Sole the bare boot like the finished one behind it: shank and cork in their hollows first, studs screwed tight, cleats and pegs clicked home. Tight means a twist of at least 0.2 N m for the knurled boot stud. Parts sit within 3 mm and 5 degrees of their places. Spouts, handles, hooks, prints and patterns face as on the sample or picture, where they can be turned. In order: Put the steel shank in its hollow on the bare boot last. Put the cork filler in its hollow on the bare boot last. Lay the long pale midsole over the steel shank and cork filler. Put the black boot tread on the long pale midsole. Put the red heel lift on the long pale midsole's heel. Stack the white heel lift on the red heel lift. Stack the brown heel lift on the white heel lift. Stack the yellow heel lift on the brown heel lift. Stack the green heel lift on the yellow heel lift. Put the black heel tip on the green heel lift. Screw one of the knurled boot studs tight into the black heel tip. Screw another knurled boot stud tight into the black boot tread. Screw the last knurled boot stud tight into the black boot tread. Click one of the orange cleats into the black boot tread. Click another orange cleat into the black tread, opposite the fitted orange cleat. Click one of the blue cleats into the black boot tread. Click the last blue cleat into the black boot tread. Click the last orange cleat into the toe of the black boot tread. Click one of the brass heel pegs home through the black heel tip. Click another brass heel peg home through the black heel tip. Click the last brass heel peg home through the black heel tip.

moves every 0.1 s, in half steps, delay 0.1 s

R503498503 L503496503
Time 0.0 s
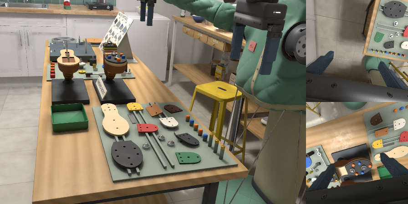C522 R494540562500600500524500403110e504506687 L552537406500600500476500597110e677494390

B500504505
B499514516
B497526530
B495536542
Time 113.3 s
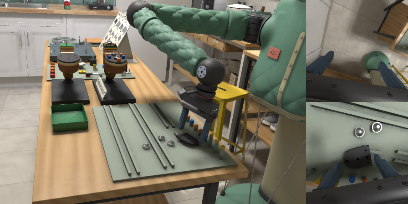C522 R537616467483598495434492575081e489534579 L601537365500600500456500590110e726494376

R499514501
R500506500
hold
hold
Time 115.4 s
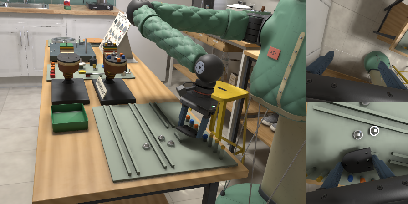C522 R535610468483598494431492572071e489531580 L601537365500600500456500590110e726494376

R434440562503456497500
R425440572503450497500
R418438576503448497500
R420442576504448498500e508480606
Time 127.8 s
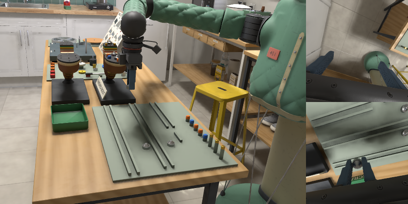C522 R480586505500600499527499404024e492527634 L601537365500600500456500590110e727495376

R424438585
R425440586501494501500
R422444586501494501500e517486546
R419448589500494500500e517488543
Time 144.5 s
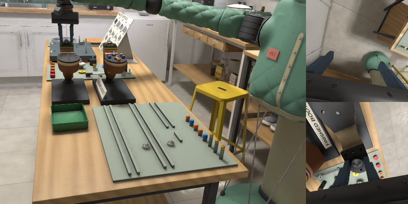C522 R406570586500600500406500466033e505527666 L600537366500600500456500590110e727495376

R501498501500388500500e493504488
R501498501500388500500
R501496501500390500500
R503498503500388500500e493506488
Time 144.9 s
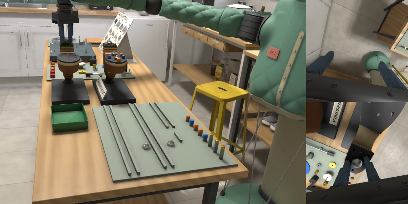C522 R406570586500600499450500413033e505528666 L600537366500600500456500590110e727494376

R501498501500398500500
R501498501500414500480
R501498501500448500500
hold
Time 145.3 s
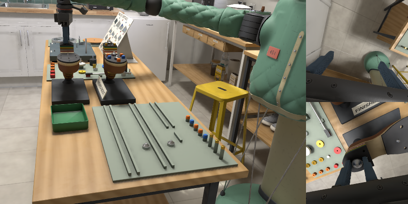C522 R406571586500600500516500401023e504529666 L601537366500600500456500590110e727494376

R501496501499498501500
hold
hold
R503496503500534500500
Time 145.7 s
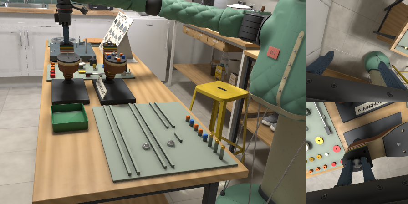C522 R406571586500600500519500402022e504529666 L601537366500600500456500590110e727495376

R503496503500570500500e494492486
R503496503500594500500
R501496501500606500500
R501496501500612500500
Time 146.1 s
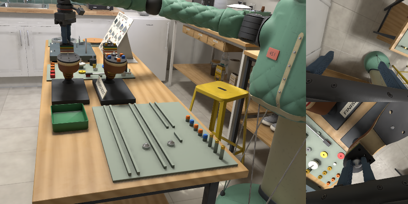C522 R406571586500600500459500409022e505528666 L600537366500600500456500590110e727495376

R501496501500612500500
R503496503500612500500e493498488
R503496503500612500500
R501496501499612499500
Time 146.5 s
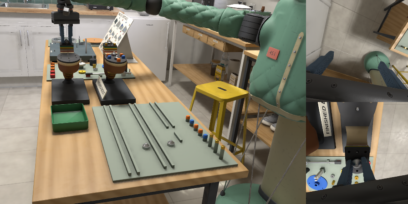C522 R406571586500600500409500459022e505528666 L600537366500600500456500590110e727495376

R501496501499610499500e494498486
R501496501500612500500
R501496501500612500500
R501496501500612500500e494494486
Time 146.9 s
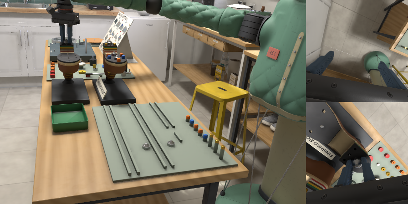C522 R406571586500600500412500547022e505527666 L601537366500600500456500590110e727495376

R501496501500612500500
R501496501499614499500
R501496501499610499500
R501496501500614500500e494494486
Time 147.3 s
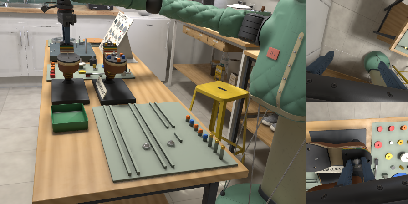C522 R407571586500600500463500593022e505526666 L600537366500600500456500590110e727495376

R501496501500612500500
R501496501500614500500
R501496501500612500500
R501496501500614500500e494494486
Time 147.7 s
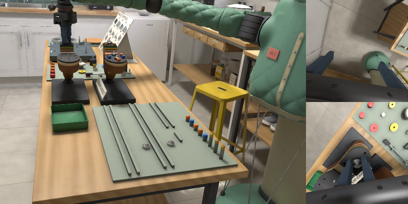C522 R407571586500600500542500591022e505525666 L600537366500600500456500590110e727495376

R501496501500614500500
R501496501499614499500
R501496501499614499500
R501496501500612500500
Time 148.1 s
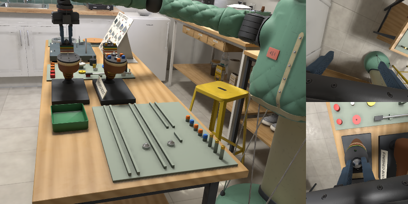C522 R406571586500600500595500531022e505525666 L601537366500600500456500590110e727495376

R503496503500610500500e493496488
R503496503500602500500
R503496503500586500511
R503496503500552500500
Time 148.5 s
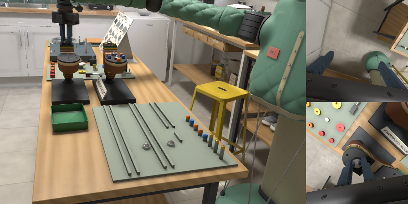C522 R406571586500600500587500451030e505524666 L600537366500600500456500590110e727495376

R501496501500518500500
R501498501
hold
hold
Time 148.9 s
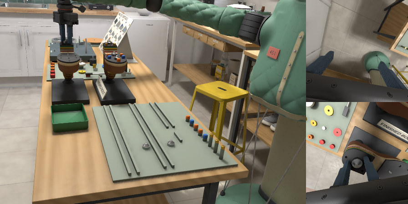C522 R407571586500600500583500444033e505524666 L601537366500600500456500590110e727495376

hold
R501496501500466500500e494498486
R501496501500430500500
R501496501500406500500
R501498501500394500500
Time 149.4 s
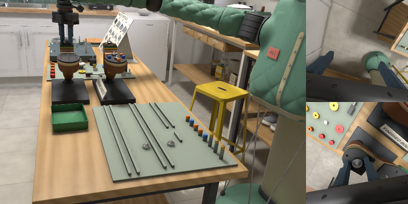C522 R406570586500600500596500473033e505524666 L601537366500600500456500590110e727495376

R501498501500390500500e493506488
R501498501500388500500
R503498503499388501500
R503498503499386501500e494502489
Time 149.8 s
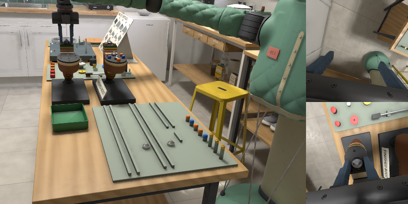C522 R406570586500600500591500541033e505525666 L600537366500600500456500590110e727494376

R501496501500386500500
R501494501500386500500
R503498500500386500500
R501498501499388501500
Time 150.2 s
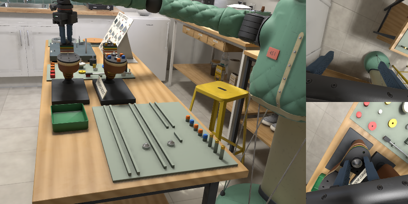C522 R407570586500600500532500595033e505525666 L601537366500600500456500590110e727495376

R501498501499386501500e493502488
R503498503500390500500
R501496501501390501500
R501496501499388501500
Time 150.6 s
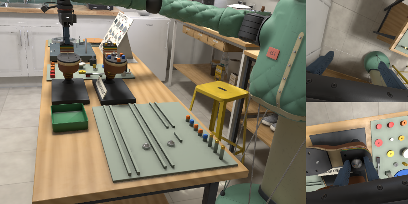C522 R407571586500600500453500588033e505526666 L600537366500600500456500590110e727495376

R501498501500388500500e493506488
R503498503500386500500
R503498500500390500500
R503498503500388500500e494504489
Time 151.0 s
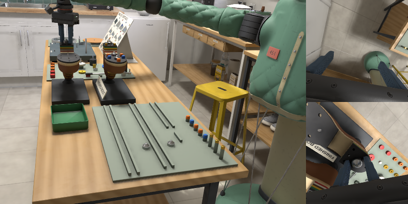C522 R406570586500600500404500527033e505527666 L600537366500600500456500590110e727494376

R501496501500388500500
R501496501499386501500
R501498501500386500500e492502485
R501498501500388500500
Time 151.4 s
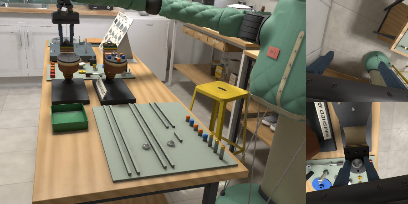C522 R407571586500600500420500439033e505528666 L601537366500600500456500590110e727495376

R501496501500388500500
R501496501500390500500
R501498501500398500500
R501498501499416501480e494500489
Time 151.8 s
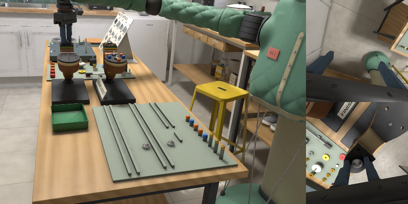C522 R406570586500600500488500401033e504529666 L600537366500600500456500590110e727495376

R503498503500448500500
R503496503500480500500
hold
hold
